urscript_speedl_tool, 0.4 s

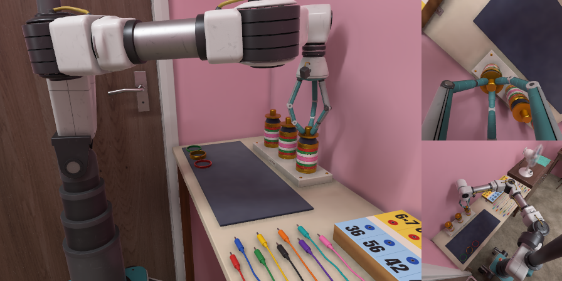R 269 267 846, 0 100 0, -49 0 87, 18, tips 0 -15 199, 13 7 199, -13 8 199. Base. Camera 416, -1 32 95, 100 4 0

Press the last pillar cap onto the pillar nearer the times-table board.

speedl(in_tool([0.000, 0.000, 0.000, 0.00, 0.00, 0.00]), a=5)
rq_move(212)
set_thumb([0.000, -0.021, 0.002])
set_index([0.021, 0.013, 0.003])
set_middle([-0.020, 0.012, 0.003])
set_base([0.000, 0.000, 0.000])
